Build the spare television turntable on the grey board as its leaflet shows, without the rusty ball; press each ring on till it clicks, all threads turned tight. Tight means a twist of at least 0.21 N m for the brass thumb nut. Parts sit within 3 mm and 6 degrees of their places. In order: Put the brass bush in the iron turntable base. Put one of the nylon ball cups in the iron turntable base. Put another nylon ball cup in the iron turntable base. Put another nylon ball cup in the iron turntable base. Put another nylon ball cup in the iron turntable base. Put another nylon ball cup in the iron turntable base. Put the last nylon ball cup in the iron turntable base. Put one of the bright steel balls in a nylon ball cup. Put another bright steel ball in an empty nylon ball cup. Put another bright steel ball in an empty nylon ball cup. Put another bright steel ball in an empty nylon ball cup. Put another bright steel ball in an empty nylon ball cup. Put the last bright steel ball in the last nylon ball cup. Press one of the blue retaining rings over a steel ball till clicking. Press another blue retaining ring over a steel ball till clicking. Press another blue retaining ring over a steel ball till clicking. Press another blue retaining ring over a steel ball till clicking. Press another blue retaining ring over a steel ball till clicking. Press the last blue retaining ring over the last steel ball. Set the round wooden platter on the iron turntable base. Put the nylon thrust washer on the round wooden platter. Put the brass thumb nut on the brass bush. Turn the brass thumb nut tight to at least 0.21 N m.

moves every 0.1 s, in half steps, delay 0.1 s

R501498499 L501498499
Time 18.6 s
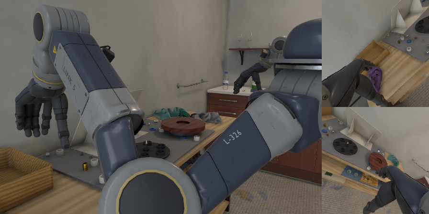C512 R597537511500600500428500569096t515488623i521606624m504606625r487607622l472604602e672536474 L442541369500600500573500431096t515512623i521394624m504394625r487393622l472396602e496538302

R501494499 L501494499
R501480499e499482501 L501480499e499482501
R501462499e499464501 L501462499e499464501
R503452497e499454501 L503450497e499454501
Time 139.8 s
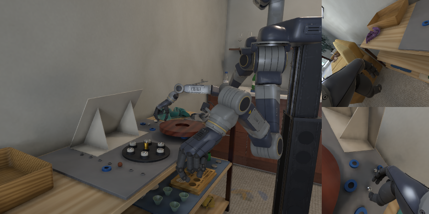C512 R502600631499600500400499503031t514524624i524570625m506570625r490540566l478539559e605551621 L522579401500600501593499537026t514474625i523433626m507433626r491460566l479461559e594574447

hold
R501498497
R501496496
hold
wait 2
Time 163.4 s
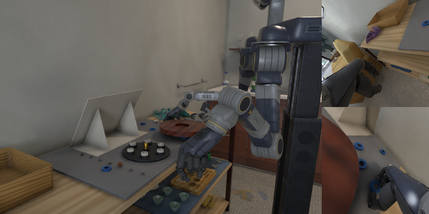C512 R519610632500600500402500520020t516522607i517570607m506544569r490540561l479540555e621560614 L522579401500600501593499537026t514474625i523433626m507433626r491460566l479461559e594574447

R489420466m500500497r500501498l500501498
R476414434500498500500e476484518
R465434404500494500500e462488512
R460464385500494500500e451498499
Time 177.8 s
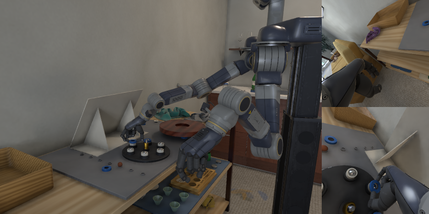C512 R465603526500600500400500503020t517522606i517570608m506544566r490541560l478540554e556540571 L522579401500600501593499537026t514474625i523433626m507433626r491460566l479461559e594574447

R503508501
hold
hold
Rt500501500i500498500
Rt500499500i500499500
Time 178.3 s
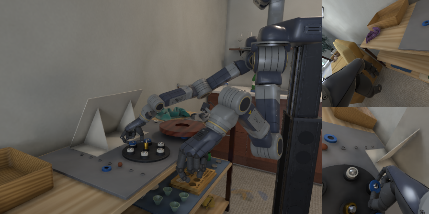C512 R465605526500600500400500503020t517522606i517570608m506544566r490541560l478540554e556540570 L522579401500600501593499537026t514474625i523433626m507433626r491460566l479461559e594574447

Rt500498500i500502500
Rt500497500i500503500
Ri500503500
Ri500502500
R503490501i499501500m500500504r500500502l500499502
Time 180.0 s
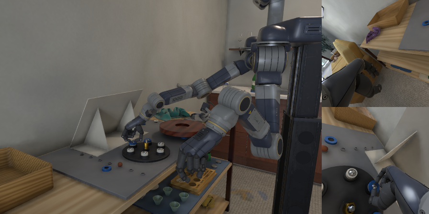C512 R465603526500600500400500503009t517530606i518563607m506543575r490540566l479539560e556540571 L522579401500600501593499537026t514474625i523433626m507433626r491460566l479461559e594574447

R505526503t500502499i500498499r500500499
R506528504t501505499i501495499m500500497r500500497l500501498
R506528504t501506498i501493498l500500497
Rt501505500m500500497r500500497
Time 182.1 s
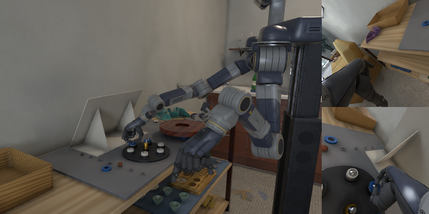C512 R465604526499600500400499503002t517534603i519557603m506544567r490541559l478540554e556540570 L520579402500600501593499536070t515511623i515396624m506457574r491460566l479461559e593574446

R506462504t500496503i498507504m500500503r500500504l501498504 L436498561500514500500i500503501
R511430509i499505502m500500505r500501503e494484533 L435498565500516500500t500497501i500503501
R526400523500502500500m500499503r500500502e497482556 L435496565499516503500t500494501i500507501m500500499
R548398543500504500500t500499500m500500502l500500501 L433496566499516503500t500495500i500505500m500499500
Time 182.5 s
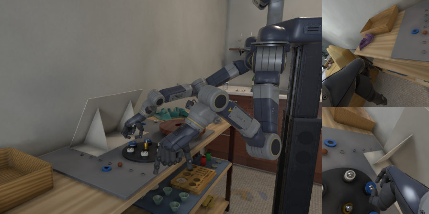C512 R466596527500600500400500503009t518530606i518564608m506544571r490541564l479538558e555539574 L507580414501600501596499527064t515507624i515400625m506457574r491460566l479461559e589573444

R570420566500506500500m500500501r500499501l500500501 L431498567500516500500
R586452583501508497500r500499501 L431498565500516500500t500498499i500503499
R595480591501510497500l500501501e565536582 L432498564501514502500t499500500i500501500
R597494592501510497500r500500501e575538576 L432498564501514502500t500494501i500506501m500501499r500500499l500500499
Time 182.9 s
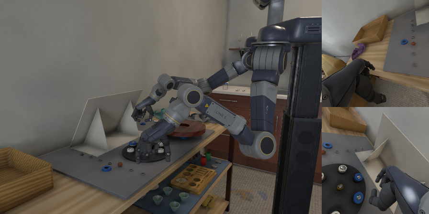C512 R479579540499600500400499508010t518529606i518565608m506543574r490541565l479538559e562542592 L491579428501600500599499515055t515501624i515406625m506456574r491460566l479461559e581570439

R600498594501508496500r500500501e585542567 L432498564501516502500t500496500i500504499m500501500r499500500l500499500
R597500591501508496500e591540554 L432498564501516502500i500504497
R588502583501508497500e590534544 L431498565499516503500t500499498i500503494r500500501l500500501
R579502573499508498500e584528532 L431500565499516503500t500496494i500503492
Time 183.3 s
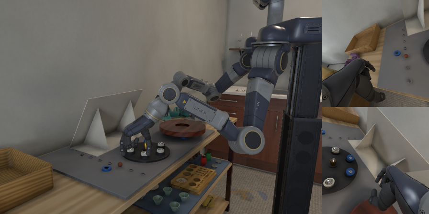C512 R502578561500600500401500515010t518529606i518565608m506543574r490540566l478539560e586553609 L474579444501600500600499502047t515496624i515413623m506457574r490460566l479460559e566563436

R567504562501506497500 L432502564501516502500t500495492i500503493
R552504548501504497500 L432504562501516502500i500504492
R536504534501504497500 L430516563501516502500t500495491e443464512
R524504522 L433536560501514502500t500496499i500503500m500500499r500500499l500500499e449468519
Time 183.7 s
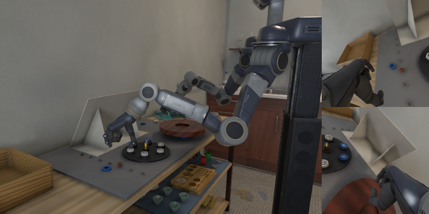C512 R514579573500600500402500519010t518529606i518565608m506543574r490540566l478539560e598557612 L460580456501600500600499491039t515491617i515418614m506457574r490460566l479461560e556558437

R514504510 L443560552501512502500t499499498i500501498m500499500r499500500l501500500
L457576541501510502500t500498498i500501499l501500500
L473582526501506502500t500496498i500503499m500500499r500500499l500500499
R502498499 L485578513501504504500t501497494i501501496m500501500r501500500l499500500
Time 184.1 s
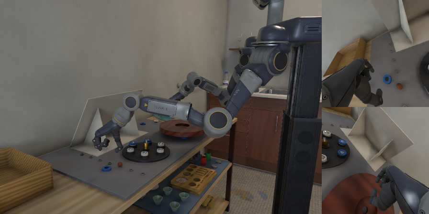C512 R517580576501600500402501520010t518529606i518565608m506543574r490540566l478539560e602558612 L447592468501600500598499481035t515488613i515420611m506456574r490460566l479461560e546553442

L496566506t500499500i500501499l500500499
L502548499t500502500i500499498m500500501l501500501
L504524499t500501501i500501500l501500500
Lt500497499i501503499m500500498r499500499l500500499
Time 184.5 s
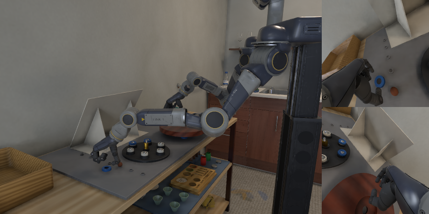C512 R517579576501600501402501520010t518529606i518565608m506543574r490540566l478539560e602558612 L445606470500600500598500480031t516485611i516422609m506457574r491460566l479461559e546554446

Lt500500499i500499500m501500500r499500500l500500501
Lt500499499i500501499m500500499r500500499l500499500
Lt500500497i499498499m500500501r500500501l500500501
Li500499499
L501498497
hold
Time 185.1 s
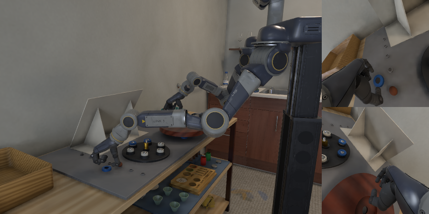C512 R517579576501600501402501520010t518529606i518565608m506543574r490540566l478539560e602558612 L445607470500600500598500480030t516484607i516422608m506457574r490460566l479461560e546554446

hold
hold
L503510497
L505520496499500498500t500497499i500504500
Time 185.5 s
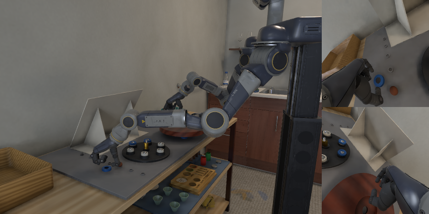C512 R517579576501600500402501520010t518529606i518565608m506543574r490540566l478539560e602558612 L445608469500600500598500480030t516484607i516422607m506457574r490460566l478461560e546554446

L506522498t501493500i501505500
L502516499t500497499i500503499m500500499r500499498l500500499
L503508501t500498500i500503500m500499500r500499500
Lt501498500i501505501
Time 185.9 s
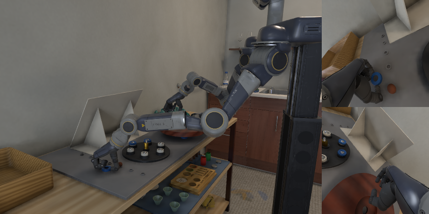C512 R517579576501600500402501520010t518529606i518565608m506543574r490540566l478539560e602558612 L445612469501600500598499480023t516479606i516426607m506457574r490459565l478461559e546554447

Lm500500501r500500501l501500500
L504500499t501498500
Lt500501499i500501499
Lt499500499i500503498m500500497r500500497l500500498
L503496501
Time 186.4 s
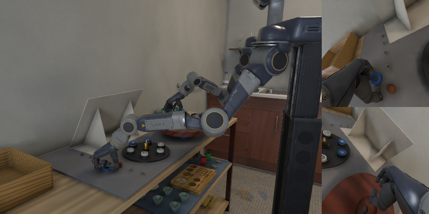C512 R517579576501600500402501520010t518529606i518565608m506543574r490540566l478539560e602558612 L445612469500600500598500480021t517479606i517429608m506456575r490459566l479461559e546554447

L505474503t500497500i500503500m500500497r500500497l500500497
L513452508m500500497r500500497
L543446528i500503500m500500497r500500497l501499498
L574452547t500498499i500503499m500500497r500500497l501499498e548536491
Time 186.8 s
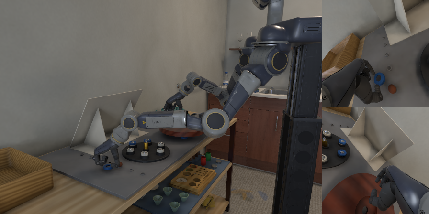C512 R517579576502600500402501520010t518529606i518565608m506543574r490540566l478539560e602558612 L446607470500600500598500480018t516477606i517432607m506456571r490460562l479461556e547555446

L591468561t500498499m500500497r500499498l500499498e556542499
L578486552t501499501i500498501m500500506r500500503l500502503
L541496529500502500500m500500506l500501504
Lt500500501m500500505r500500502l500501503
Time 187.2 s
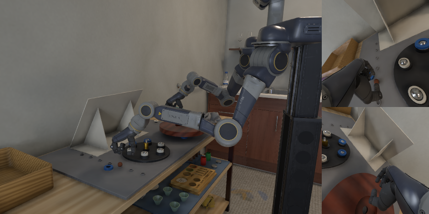C512 R517579576501600500402501520010t518529606i518565608m506543574r490540566l478539560e602558612 L463600482500600500598500480015t517475606i517433607m506457571r490460562l479461556e560564446

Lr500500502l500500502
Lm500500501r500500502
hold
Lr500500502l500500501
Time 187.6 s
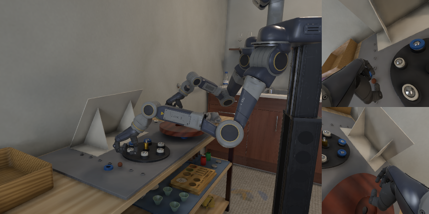C512 R517580576502600500402501520010t518529606i518565608m506543574r490540566l478539560e602558612 L463600482500600500598500479016t517475607i517432608m506457574r490460565l478461559e560564446

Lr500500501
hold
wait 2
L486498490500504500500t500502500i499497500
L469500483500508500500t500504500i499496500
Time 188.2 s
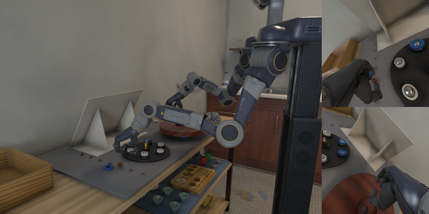C512 R517579576501600500402501520010t518529606i518565608m506543574r490540566l478539560e602558612 L463600482500600500598500479016t517475607i517432608m506456574r490460566l478461560e560564446

L462500479500510500500t499504500i499496500
L463502478501512502500t500504500i500497500
L463504478501512502500t500504500i500497500
L466506480500510500500t500503500i500497500
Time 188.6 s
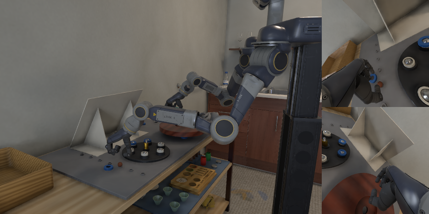C512 R517579576501600500402501520010t518529606i518565608m506543574r490540566l478539560e602558612 L456600478500600500596500472023t516479607i516427608m506456574r490460566l478461560e554560444

L466512480500510500500t499504500i499496499
L469518481501508502500
L477522487501506502500
L489522491t500501500i500499500
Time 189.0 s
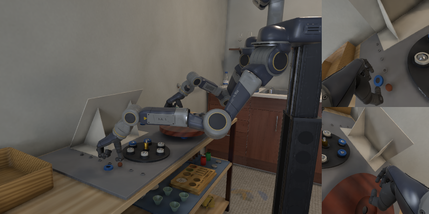C512 R517579576501600501402501520010t518529606i518565608m506543574r490540566l478539560e602558612 L447604473500600500593500464030t516484607i516422607m506456574r490460566l478461560e546554445

L497514497500502500500
hold
hold
hold
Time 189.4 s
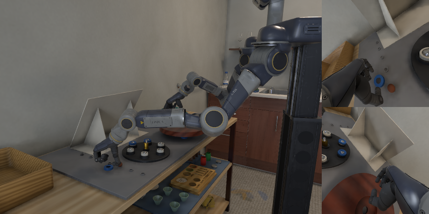C512 R517579576501600500402501520010t518529606i518565608m506543574r490540566l478539560e602558612 L446607472500600500593500463030t516484607i516422607m506456574r490460566l478461560e545553445

hold
L506512498
L508522499t500497499i500504500
L506524500501500502500t501495499i501510500
L504516501t501495500i501505501
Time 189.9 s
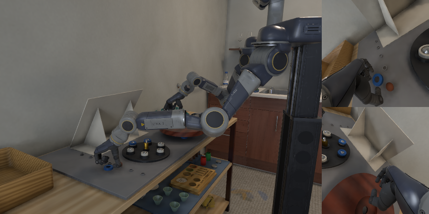C512 R517579576501600500402501520010t518529606i518565608m506543574r490540566l478539560e602558612 L446610472500600500593500463029t516484607i516423607m506456574r490460566l478461560e546554445

L504508499t501496500i501505500
hold
L502500499t500501500
Lt499500500i500503499m500500497r500500497l501499498
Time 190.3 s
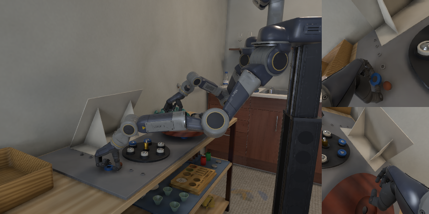C512 R517579576501600500402501520010t518529606i518565608m506543574r490540566l478539560e602558612 L447612472499600500593501463021t517479606i517430608m506456574r490460566l478461560e547554446

hold
Lt500497499i500503499m500500497r500500497l501500497
L502494499m500500497r500500497l500500498
L507474502i500504499m500500497r500500497l500500498
L515450508m500500497l500499498
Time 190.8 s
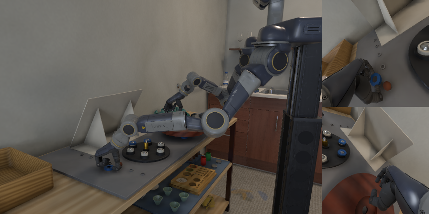C512 R517579576501600500402501520010t518529606i518565608m506543574r490540566l478539560e602558612 L447612472500600500593500463020t517478606i517430607m506456570r490460562l479461556e546554446

L547444529m500500497r500499498l500499498
L583452549e553538489
L604470561499500498500
L608486566
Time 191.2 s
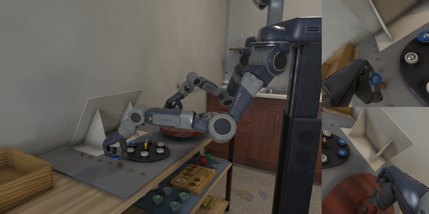C512 R517579576502600500402501520010t518529606i518565608m506543574r490540566l478539560e602558612 L459601479499600500593501463020t517478606i517431607m506456566r490459559l478460554e558562443

L608496566
L607500564
L599500560
L589502553
